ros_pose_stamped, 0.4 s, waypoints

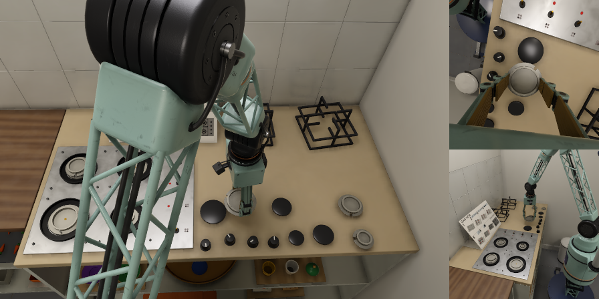R 550 -296 86, 1 -3 -100, 99 17 0, 85. Camera 30 -201 1005, 61 -4 -79, -3 -100 3
pose: {position: {x: 0.5497, y: -0.2964, z: 0.0857}, orientation: {x: 0.646, y: 0.764, z: -0.008, w: 0.011}}
gripper: {position: 0.0853}

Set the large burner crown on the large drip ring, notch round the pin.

pose: {position: {x: 0.5443, y: -0.1700, z: 0.0851}, orientation: {x: 0.423, y: 0.906, z: 0.000, w: -0.001}}
gripper: {position: 0.0807}
